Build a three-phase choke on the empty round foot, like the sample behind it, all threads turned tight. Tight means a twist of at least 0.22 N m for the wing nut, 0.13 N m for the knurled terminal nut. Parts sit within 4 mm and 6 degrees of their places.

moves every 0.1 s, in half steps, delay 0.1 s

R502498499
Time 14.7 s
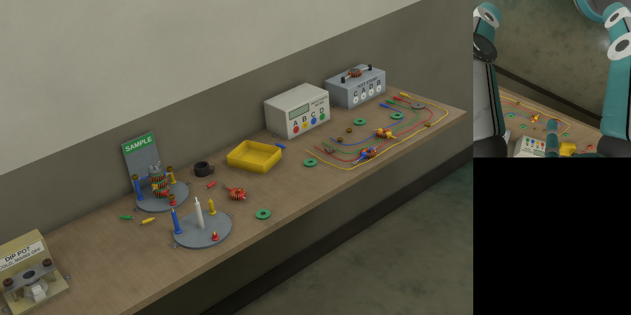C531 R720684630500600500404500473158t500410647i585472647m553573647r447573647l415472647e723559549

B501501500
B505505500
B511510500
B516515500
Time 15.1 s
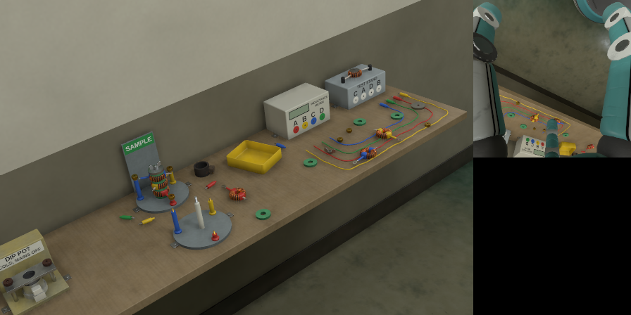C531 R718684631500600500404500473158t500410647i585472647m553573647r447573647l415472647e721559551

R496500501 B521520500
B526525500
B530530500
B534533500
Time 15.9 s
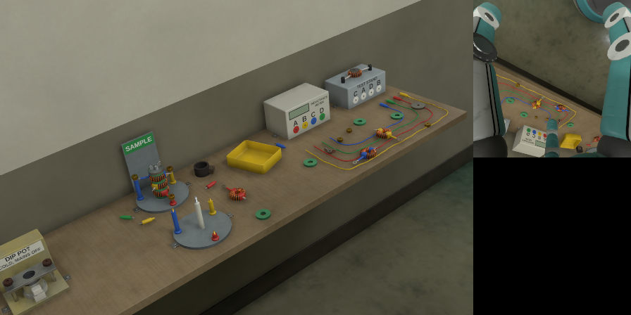C531 R684684651500600500404500473158t500410647i585472647m553573647r447573647l415472647e687559571

B549547500
B550549500
B551550500
B552550500
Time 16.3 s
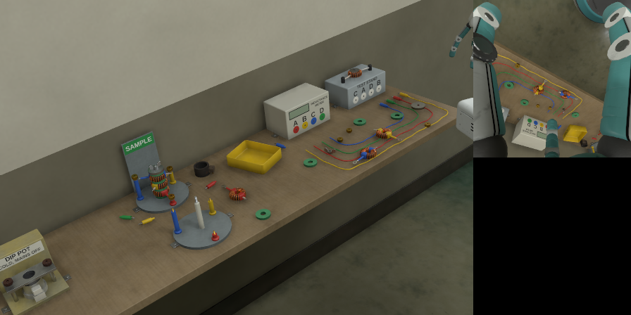C531 R661684664500600500404500473158t500410647i585472647m553573647r447573647l415472647e667559582

B553550500
B552549500
B550548499
B548547499
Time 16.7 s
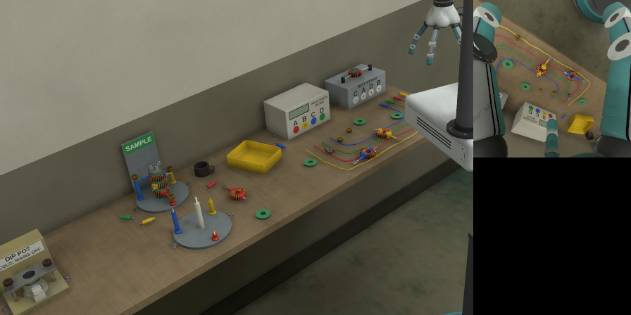C531 R634684681500600500404500473158t500410647i585472647m553573647r447573647l415472647e640559598

B546545500
B544542501
B541539500
B538536500
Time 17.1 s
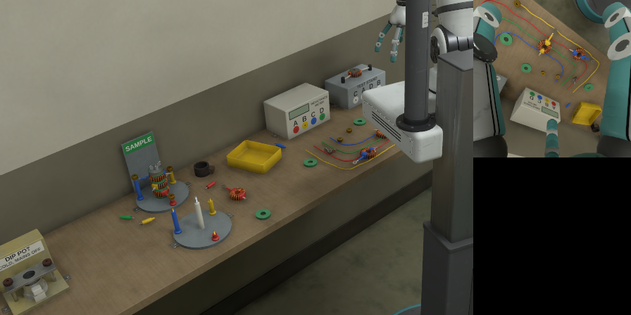C531 R607684696500600500404500473158t500410647i585472647m553573647r447573647l415472647e611559615

B533532500
B529528500
R505498497 B524523500
B520519500
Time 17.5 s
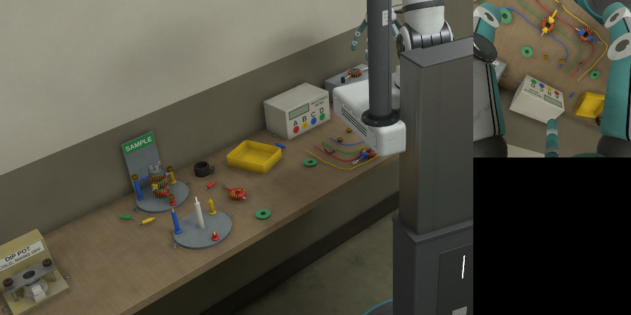C531 R593684704500600500404500473158t500410647i585472647m553573647r447573647l415472647e598559623

B515514500
B510509500
hold
hold
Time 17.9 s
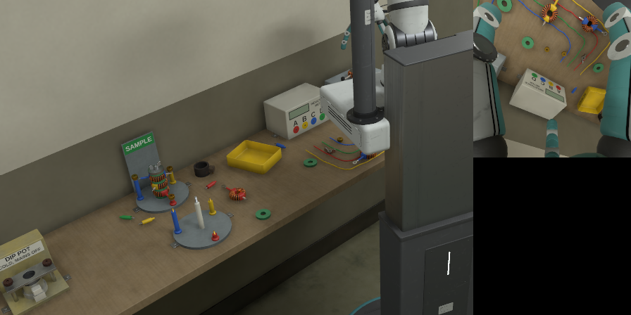C531 R587684708500600500404500473158t500410647i585472647m553573647r447573647l415472647e590559628

hold
hold
hold
hold
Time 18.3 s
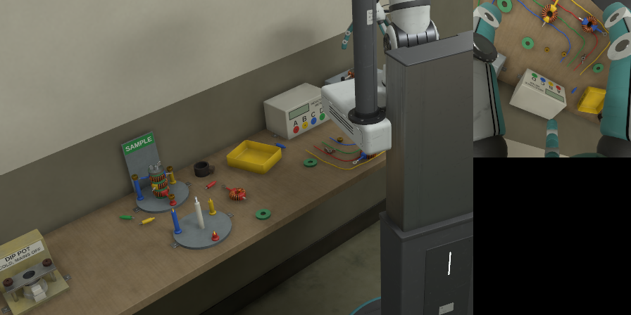C531 R587684708500600500404500473158t500410647i585472647m553573647r447573647l415472647e590559628

hold
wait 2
Ri503499499l497499499
Ri512496494l488496494
Ri519494489l481494489
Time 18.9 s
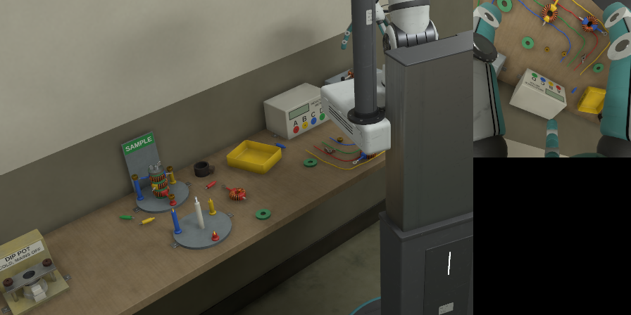C531 R587684708500600500404500473158t500410647i587472646m553573647r447573647l413472646e590559628

hold
Ri513496491l487496491
Ri511497492l489497492
Ri508497493l492497493
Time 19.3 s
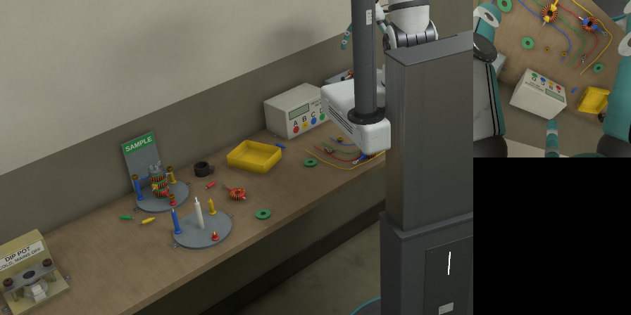C531 R587684708500600500404500473158t500410647i606466635m553573647r447573647l394466635e590559628

hold
Rt500501500i502499498m499499500r501499500l498499498
R506504501500502500500t500504500m497496500r503496500
R512512507500506500500t500508500m496494500r504494500
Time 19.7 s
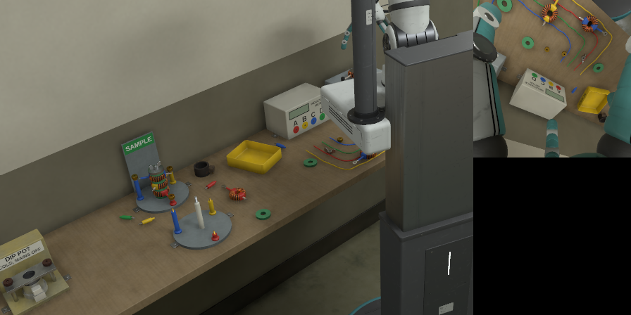C531 R587684708500600500404500473158t500411647i612463629m552572647r448572647l388463629e590559628

R520522516500514500500t500510500m495492500r505492500
R525532524500520500500t500510500m494492500r506492500
R532544531501528502500t500508500m494492500r506492500
R539554537503538501500t500506500m494492500r506492500
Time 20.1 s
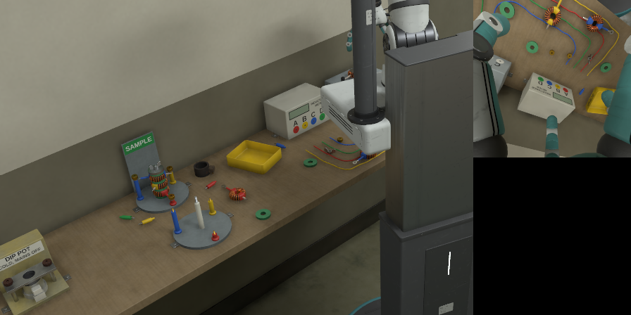C531 R591689712500600499402500482141t500422647i613463629m546563647r454563647l387463629e591561634

R541560537502544499500t500505500m494491500r506491500
R540560536500546500500t500506500m494491500r506491500
R536558534500548500500t500507500m494491500r506491500
R534556530502548499500t500508500m493491500r507491500
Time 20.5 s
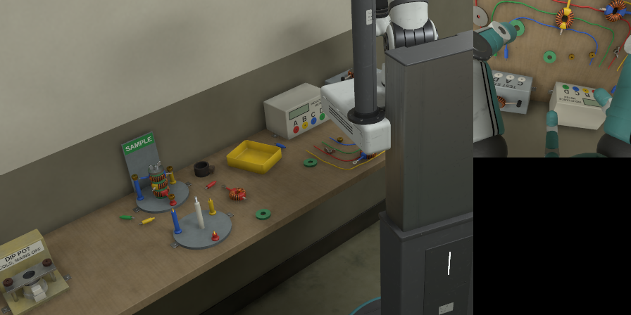C531 R599702720500600500401500514119t500429647i613463629m539553647r461553647l387463629e594569647

R531556530502546499500t500508500m493491500r507491500
R530556528502546499500t500508500m493491500r507491500
R529558526502548499500t500508500m493491500r507491500
R526558526502548499500t500508499m493491496r507491496
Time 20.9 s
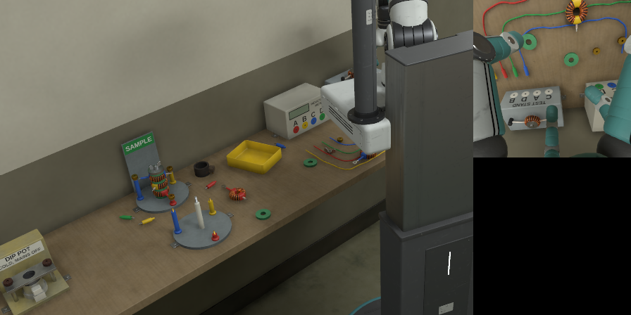C531 R606715727500600500412500548095t500439647i613463629m531543647r469543647l387463629e598578657

R525560524500548500500t500508499m493490492r507490492
R526562521501546502500t500509500m494492491r506492491
R523566521503546501500t500510499
R522568519502548499500t500511495
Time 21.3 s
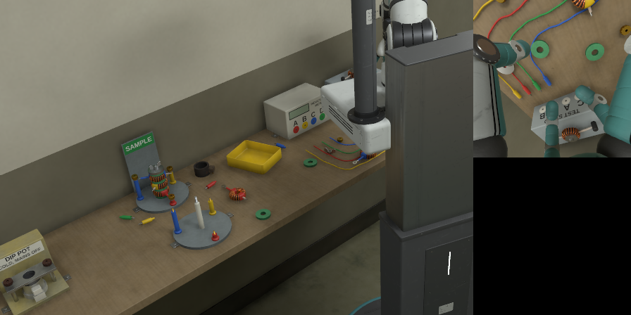C531 R611728733500600499435500576068t500450646i613463629m522531640r478531640l387463629e602589666

R521572517500546500500t500511491
R518576517500544500500t500500502i499501501m500499500r500499500l501501501
R513574513502538499500t500499502i501500500m501500500r499500500l499500500
R509564506502530499500t500503497m500499500r500499500
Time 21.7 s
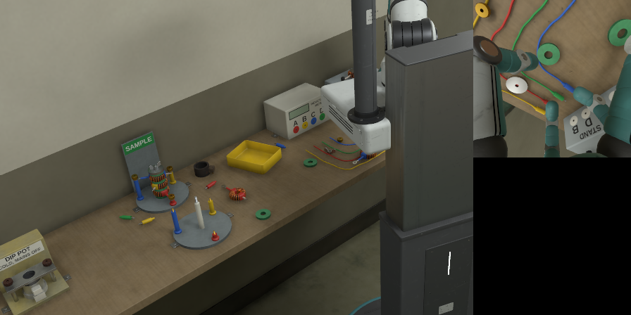C531 R616747738500600499468501595059t500459643i612464630m521529637r479529637l388464630e605606676

R504548502502522499500t500504496i499500501l501500501
R503534501502516499500t500502496i499500500m500501500r500501500l501500500
R500518500t500501497m500501500r500501500
Ri502499498l498499498
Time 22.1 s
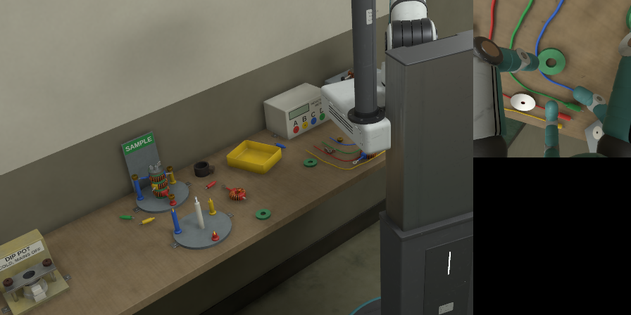C531 R617756739500600500482500598056t500463640i611464631m521528637r479528637l389464631e606612678

R499498498t500501499i502499498l498499498
hold
Ri502500498l498500498
hold
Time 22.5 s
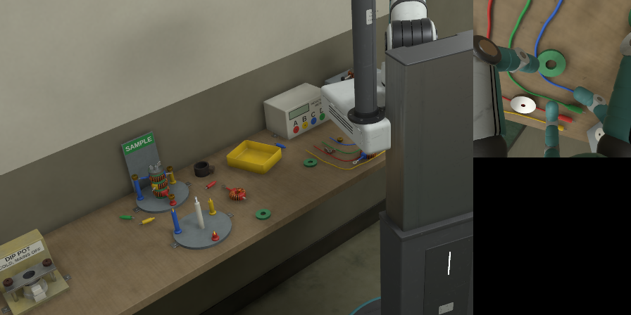C531 R617757739500600500483500599056t500464638i612463630m521529637r479529637l388463630e606613678

R501496497i501500499l499500499
hold
hold
R501498497
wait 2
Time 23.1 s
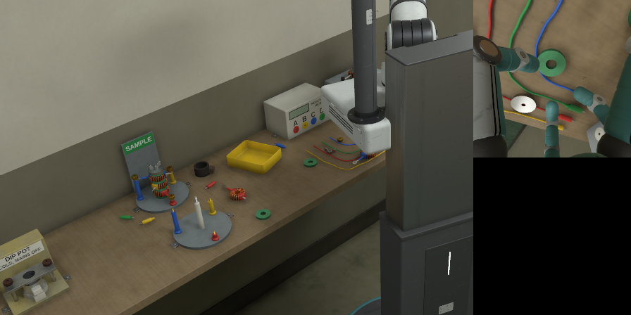C531 R617757739500600500483500599056t500464638i613464629m521529637r479529637l387463629e606612678

R501510497t500503497m499498497r502498497
R502526499501500502500t500501500i499500501m500499500r501499500l501500501
R503544501t500501499i500499500m499499499r500499499l500499500
R506554501i499500501l501500501
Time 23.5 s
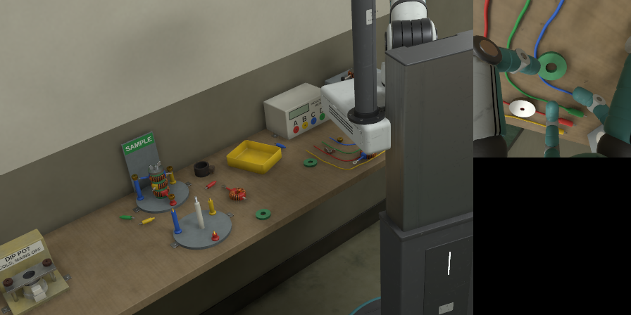C531 R617762739500600500483500599054t500465637i613463629m521528636r480528636l387463629e607617680

R504554499t500499500i498501502r500499499l502501502
R502544499500500500500t500500499i500501500m499499498r501500498l500501500
R499530498m500499500r501500500
R499516498t500501499i499500500l501500500
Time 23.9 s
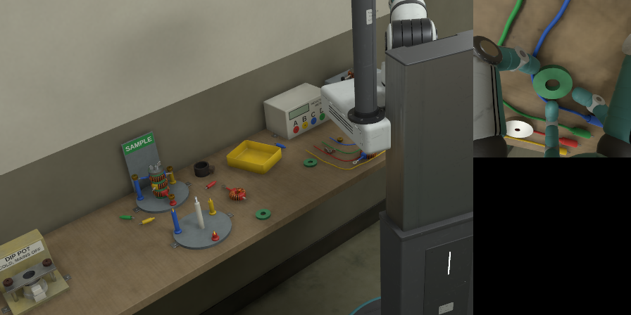C531 R618772739500600500483500599052t500466635i612464630m520527635r480527635l388464630e607626682

R499508498t500502498i501499499m500500499r500500499l499499499
hold
Rt500501500
hold
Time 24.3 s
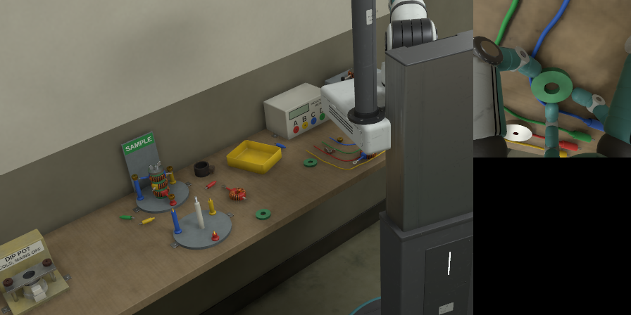C531 R618773740500600500483500599050t500468633i613463629m520526633r480527633l387463629e607626682

Rt500501499m498499499r502498499
Rt500504499m497496499r504495499
Rt500504500
Rm497496500
Rt500497501m500501500r500500501
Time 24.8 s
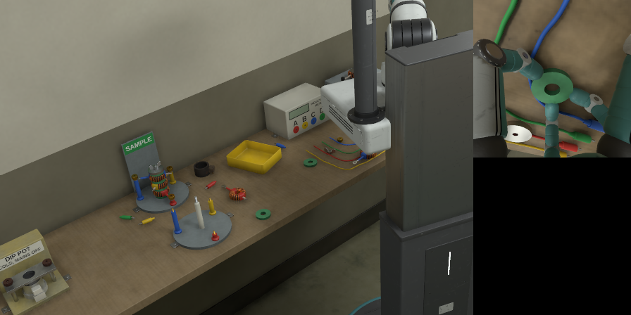C531 R617773739500600500483500599042t500470632i613463629m517523633r483523633l387463629e607627682

Rt500500499i498501502m499498499r501498499l502501502
Rt500504498i495502504m497496497r503496497l505502504
Rt500507497i494502505m496494496r504494496l506502505
Ri494502505m496495497r504495497l506502505
Rt500507496i494502505m495494497r505494497l506502505
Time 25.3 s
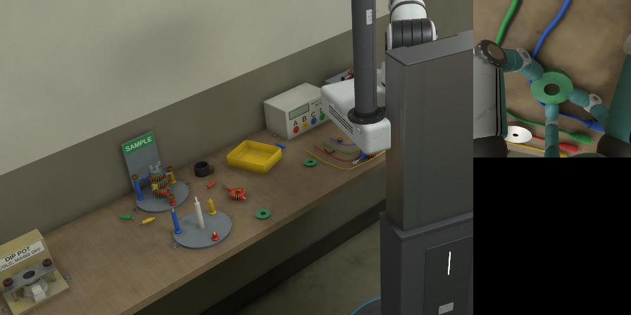C531 R618773739500600500483500599040t500471632i609465633m517522631r484522631l391465632e607627682

Ri494502505
Ri494502505l506502505
R501500497i494502505l506502505
hold
R501498497
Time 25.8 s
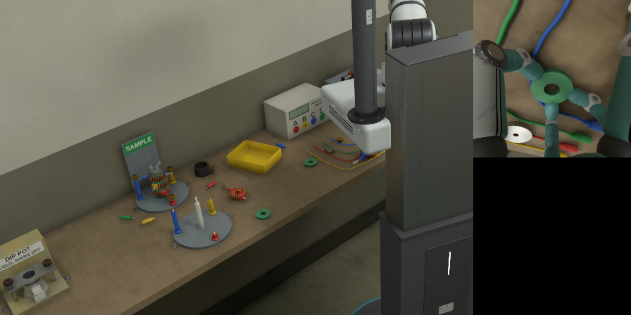C531 R618773739500600500483500599040t500471631i608465634m517522632r484522632l392465634e607627682

R499484498
R497466495i494502505r504494497l506502505
R483446485500502500500i494502504l506502504
R463434469500504500500i495501503l506502504
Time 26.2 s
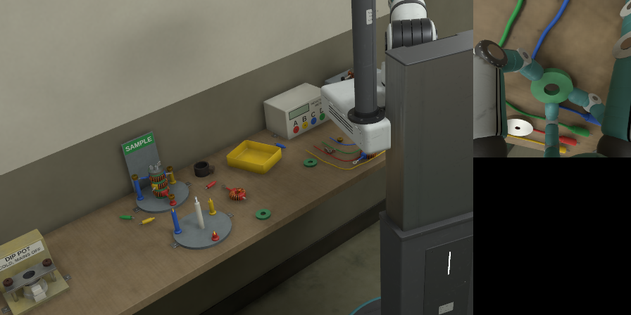C531 R616767738500600500483500599040t500471632i601467639m516522632r484522632l398467639e606620681

R435434449500506500500
R416438433500508500500i496501502l504501503
R406446425500508500500i496501502l504501502
R402454423498510501500i496502502l502500501
